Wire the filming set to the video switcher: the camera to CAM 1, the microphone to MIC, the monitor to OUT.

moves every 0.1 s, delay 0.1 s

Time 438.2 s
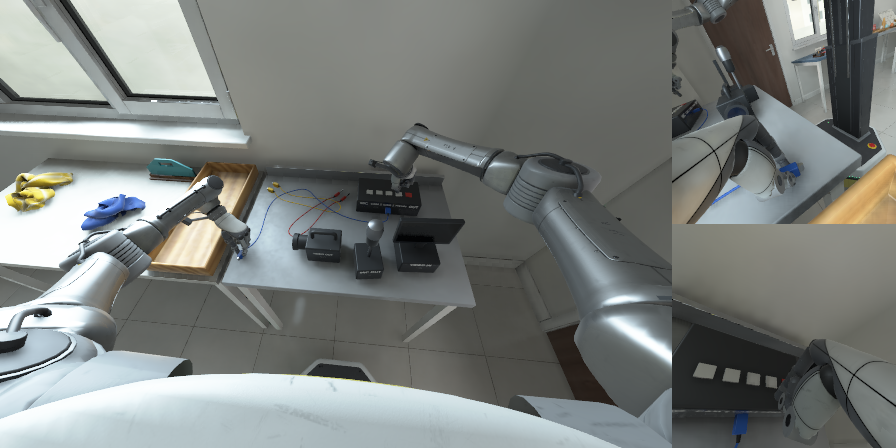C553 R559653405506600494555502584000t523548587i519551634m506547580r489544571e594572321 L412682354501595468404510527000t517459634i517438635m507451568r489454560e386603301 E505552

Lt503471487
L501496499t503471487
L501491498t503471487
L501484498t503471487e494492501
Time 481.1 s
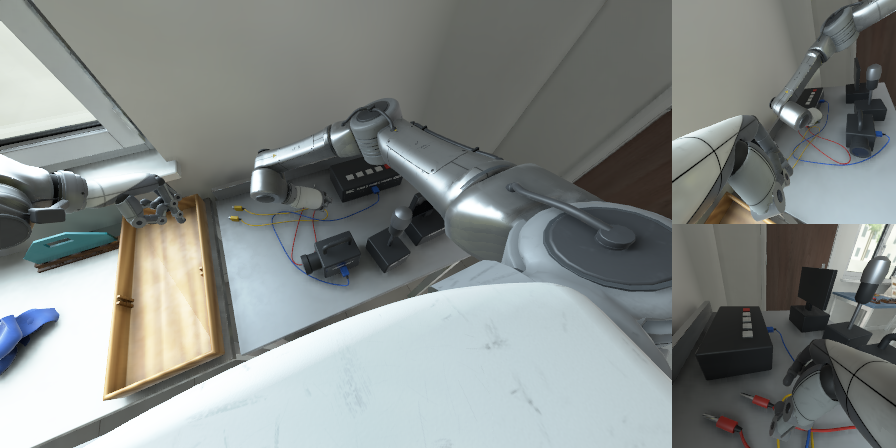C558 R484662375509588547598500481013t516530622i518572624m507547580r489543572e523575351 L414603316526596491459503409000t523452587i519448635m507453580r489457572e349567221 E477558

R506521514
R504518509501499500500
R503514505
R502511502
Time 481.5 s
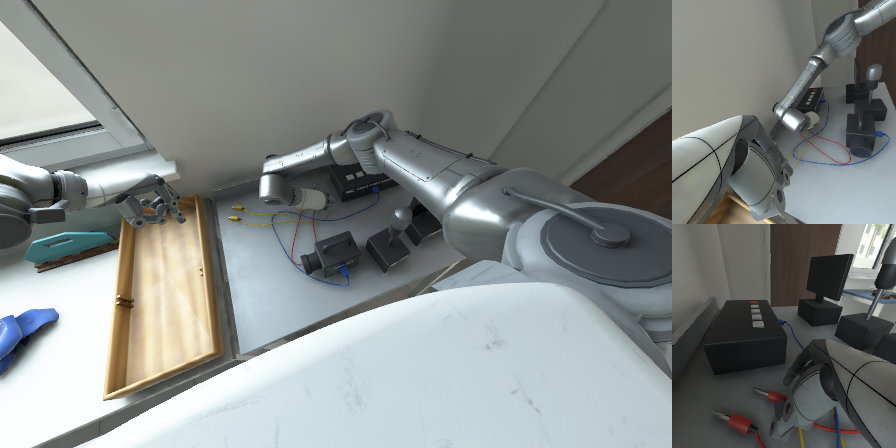C558 R486671381509586550598500482013t516530622i518572624m507547580r489543572e522579349 L414603316526596491459503409000t523452587i519448635m507453580r489457572e349567220 E477558

R501507501
R501503500
hold
hold
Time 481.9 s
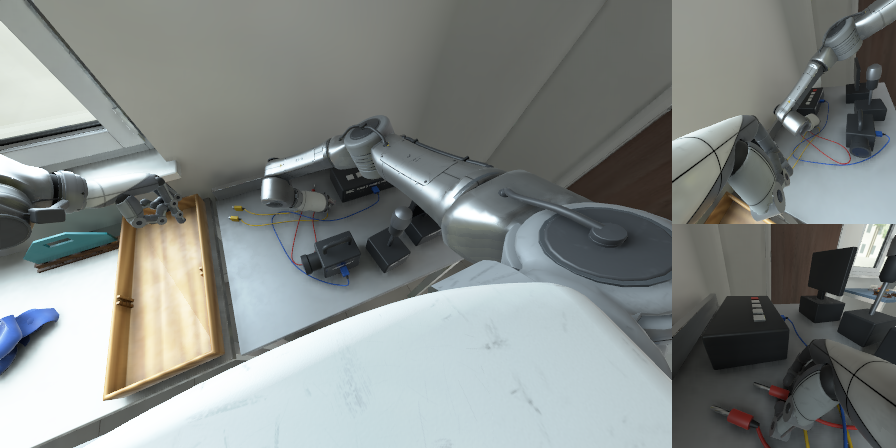C558 R486674381509586550598500483013t516530622i518572624m507547580r489543572e521582347 L414603316526596491459503409000t523452587i519448635m507453580r489457572e349567220 E477558

R501499500
hold
R501500500
R501501499
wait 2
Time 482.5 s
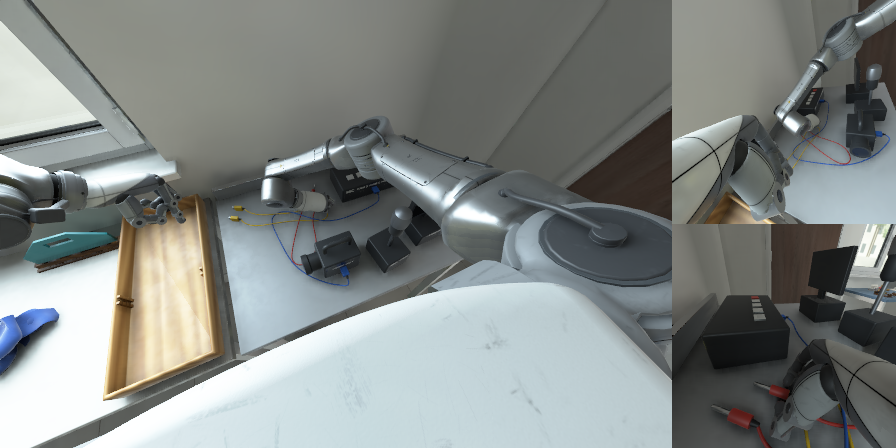C558 R486674382509586550598500483013t516530622i518572624m507547580r489543572e521582347 L414603316526596491459503409000t523452587i519448635m507453580r489457572e349567220 E477558

Rt500502500i500499500
Rt501505500i501496500
hold
Rt501505500i500496500
Rt501505500i500496500
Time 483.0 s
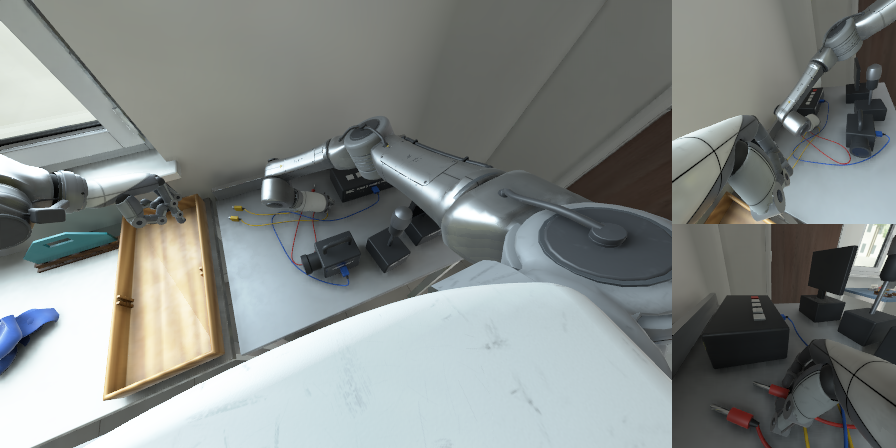C558 R486674381509586550598500483008t517534622i519569624m507547580r489543572e521582347 L414603316526596491459503409000t523452587i519448635m507453580r489457572e349567220 E477558

Rt501505500i500495500
Rt501505500i501495500
Rt500501500i500499500
Rt500503499i500496498m500500498r500500498
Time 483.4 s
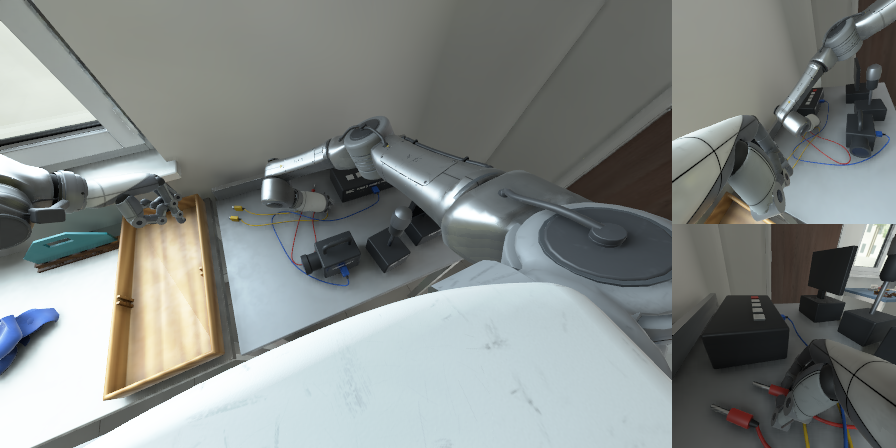C558 R486674381509586550598500483001t518539623i519566624m507547580r489543572e521582347 L414603316526596491459503409000t523452587i519448635m507453580r489457572e349567220 E477558

Rt500504498m500500496r500500497
Rr500500497
Rm500500497r500500497
Rt500503499m500500497r500501497
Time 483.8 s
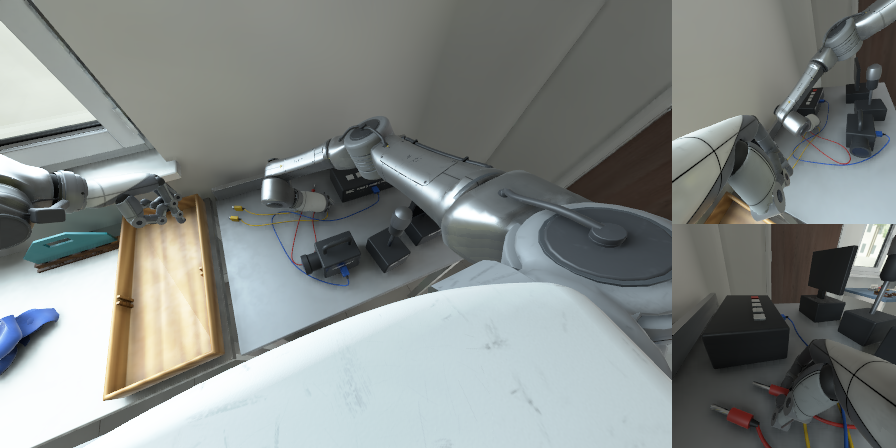C558 R486674381509586550598500483000t518539622i518565624m507547576r489543568e521582347 L414603316526596491459503409000t523452587i519448635m507453580r489457572e349567220 E477558

hold
hold
hold
R502496500
R502493500
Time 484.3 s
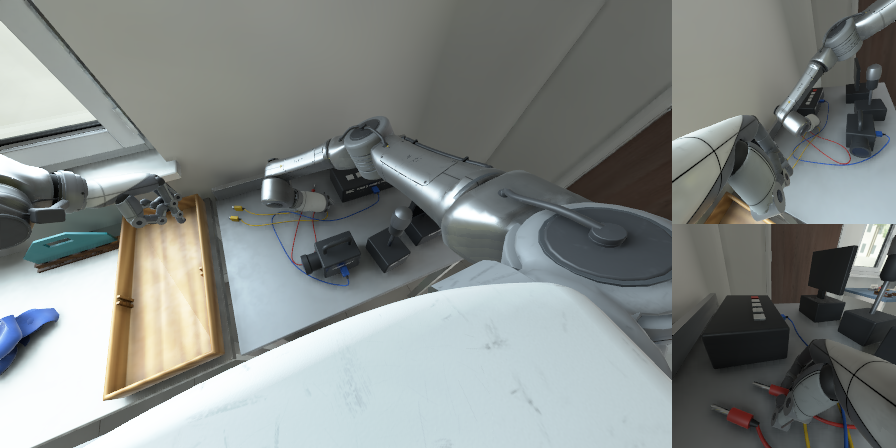C558 R486674381509586550598500483001t518539622i518565624m507547574r489544566e521582347 L414603316526596491459503409000t523452587i519448635m507453580r489457572e349567220 E477558

R501489499
R501487499
R501485500
R501486499
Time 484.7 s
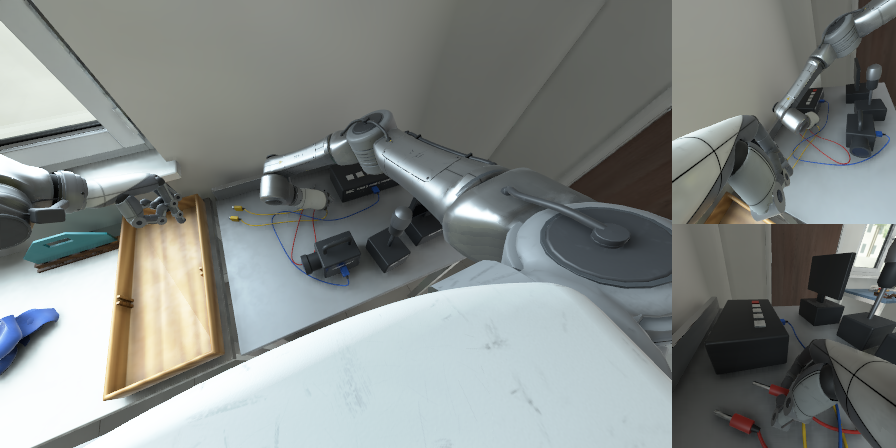C558 R486670382509586550599500483001t518539622i518565624m507547574r489544566e522579349 L414603316526596491459503409000t523452587i519448635m507453580r489457572e349567220 E477558

R501490499
hold
hold
hold
hold
